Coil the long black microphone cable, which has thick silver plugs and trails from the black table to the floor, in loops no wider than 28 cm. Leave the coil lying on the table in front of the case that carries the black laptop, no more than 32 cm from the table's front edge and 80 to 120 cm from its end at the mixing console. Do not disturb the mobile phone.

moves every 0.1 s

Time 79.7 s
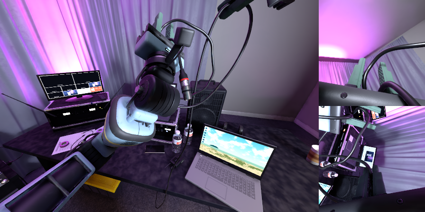C526 R539479338456543579476410535006e606516270 L506482347509431572576551540028e449575321 E514526

hold
L500500500500500500490
L500500500500500500490
L500500500500500500490
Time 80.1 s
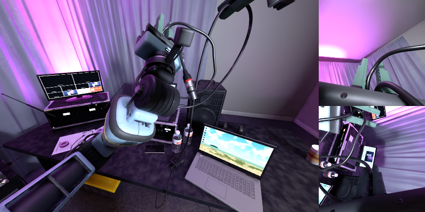C526 R539479338456543579476410535006e606516270 L506482347509431572576551540018e449575321 E514526

L501500500500500500491
L500500500500500500494
hold
hold
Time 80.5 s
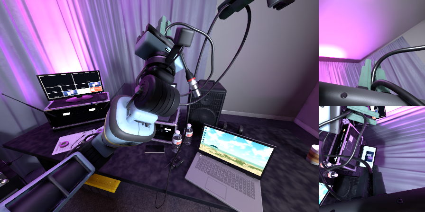C526 R539479338456543579476410536006e605516270 L506483347509431571576551540006e449576321 E514526

hold
R496497509
R487493526 L500499501500500500490
R480490538
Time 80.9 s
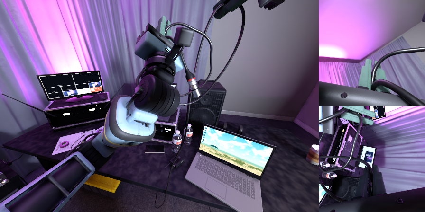C525 R536478343455543579476410536006e601514272 L506482347509431571576551540006e449576321 E514526

R478489541 L499500501
R475489536
R471491528
R464493521
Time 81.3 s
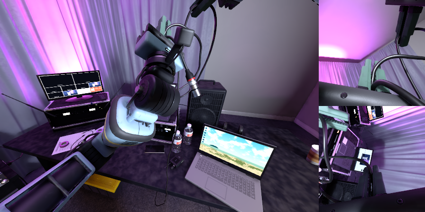C526 R526474358456543579476410536006e583508277 L506482347509431572576551540006e449575321 E514526

R458494517
R465496511
R483498504
hold
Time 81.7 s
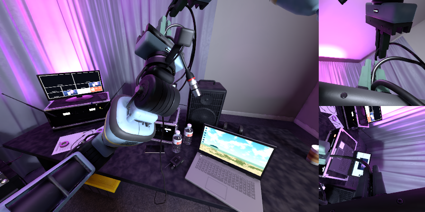C526 R512473364456543579476410536006e569504277 L506482347509431572576551540006e450576321 E514526

hold
hold
hold
hold
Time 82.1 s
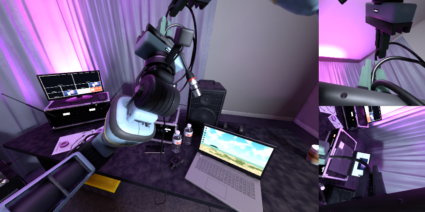C526 R513472364456542579476409535006e569504277 L506482347509431572576551540006e449576321 E514526

R499500500 L499500500
hold
hold
hold
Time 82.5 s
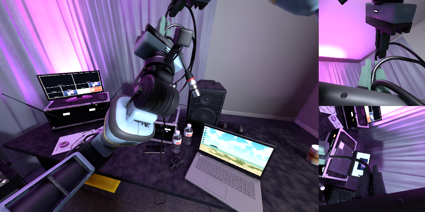C526 R512473364456542579476409535006e569504277 L505482347509431571576551540006e449576321 E514526

hold
hold
R500500489
R501500480 L500500500500500500540
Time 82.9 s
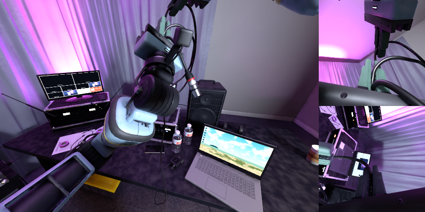C526 R512473361456542579476409535006e571505277 L505483347509431572576551540006e449576321 E514526

R501500482 L501500500500500500540
R500500487 L501500500500500500540
R498500483 L499500500500500500540
R497500474 L499500500500500500530
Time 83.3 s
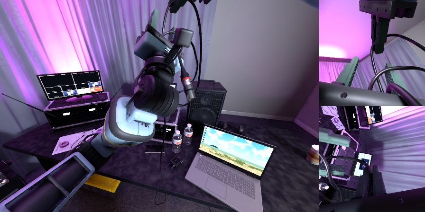C526 R512473353456542579476409535006e577505276 L505483347509431571576551540060e449576321 E514526

R498502471
R500505474499502499500
R504514484498507496500
R507522492497512494500
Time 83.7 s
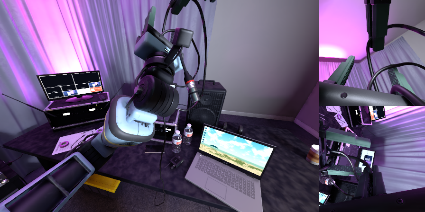C525 R512477344463545581476411538006e583505275 L505483347509431571576551540069e449576321 E514526

R508527497497514493500
R509526498497513493500
R507516498498508495500
hold
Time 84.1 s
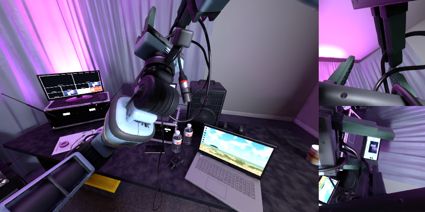C526 R515486343480550584475414545006e584505274 L505483347509431571576551540069e449576321 E514526

L500499500
hold
hold
hold
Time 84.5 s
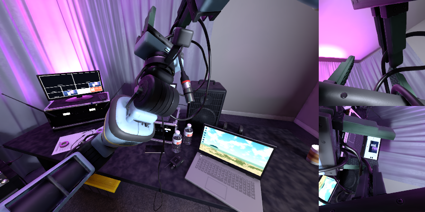C526 R515486343480550584475414545006e584504274 L505483347509431571576551540069e449576321 E514526

hold
R501500500 L501500500
hold
hold
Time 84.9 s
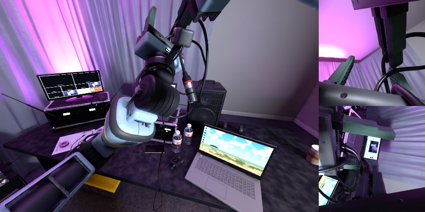C526 R516486343480550584475414545006e584505274 L506483347509431571576551540069e449576321 E514526

hold
hold
hold
hold
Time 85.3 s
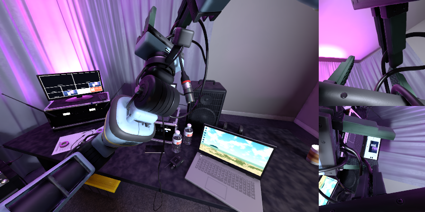C526 R516486343480550584475414545006e584505274 L506483347509431571576551540069e449576321 E514526

hold
hold
hold
hold
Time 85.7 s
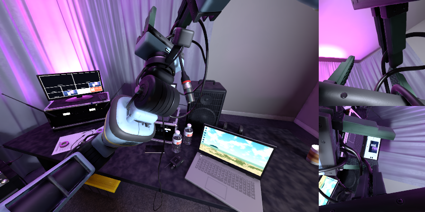C526 R516486343480550584475414545006e584505274 L506483347509431571576551540069e449576321 E514526

hold
hold
hold
hold
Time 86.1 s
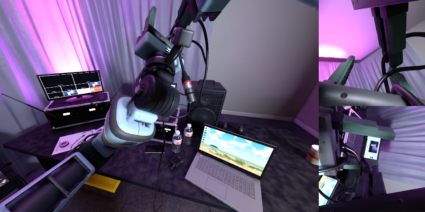C526 R516486343480550584475414545006e584505274 L506483347509431571576551540069e449576321 E514526

hold
hold
hold
L500499500500500500460
L500499500500500500460
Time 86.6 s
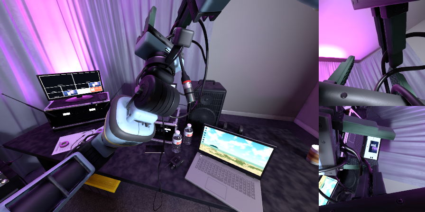C526 R516486343480550584475414545006e584505274 L506483347509431571576551540066e449576321 E514526

L500500500500500500460
L500500500500500500460
L500499500500500500463
hold
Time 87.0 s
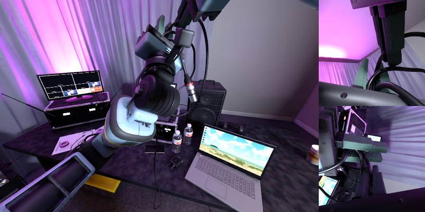C526 R515486343479550584475414545006e584504274 L506483347509431572576551540012e449576321 E514526

L499499499
hold
hold
hold
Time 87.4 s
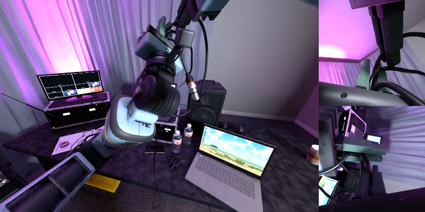C526 R515486343479550584475414545006e584504274 L506483347509431572576551540010e449576321 E514526

hold
hold
hold
hold
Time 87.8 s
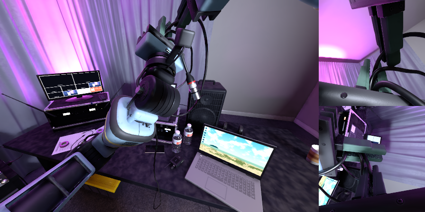C526 R515486343479550584475414545006e584504274 L506483347509431572576551540010e449576321 E514526

hold
hold
hold
hold
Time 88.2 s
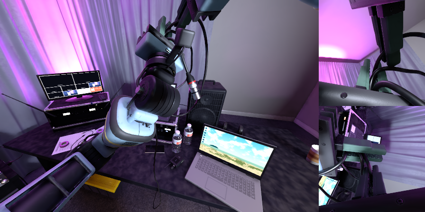C526 R515486343479550584475414545006e584504274 L506483347509431572576551540010e449576321 E514526

hold
R502501501500501500525
hold
hold
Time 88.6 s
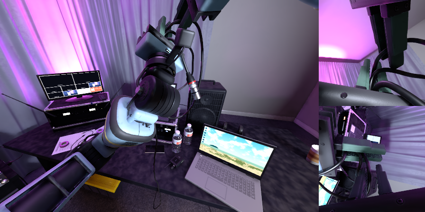C526 R515485343480550584476414545025e584504274 L506483347509431572576551540010e449576321 E514526

R501502500
R501500498
R506493485
R513486472500499501500
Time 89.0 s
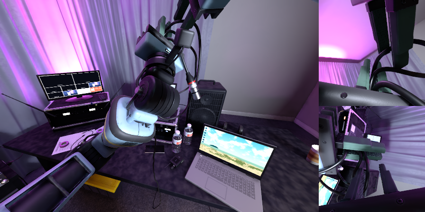C526 R517484340480550584476414545031e585504272 L506483347509431571576551540009e449576321 E514526

R520487467499498505500
R529492469499497511500
R536501474498494518500e547528496
R541508478498492523503
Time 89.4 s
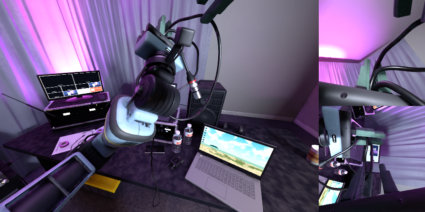C525 R527481327467546582487411545031e600508269 L506482346509431571576551540009e450575321 E514526

R545511479497492526503
R543509477498492526500
R540514480496493526500
R537520484492495527500
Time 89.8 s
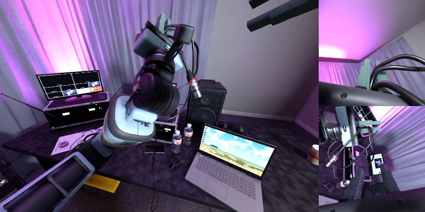C525 R546485317442531576517414548034e622530262 L505482346509431571576551540009e449575321 E514526

R530531492486500528500
R524541499481504529500
R520546503477506529500
R519547503475507529500
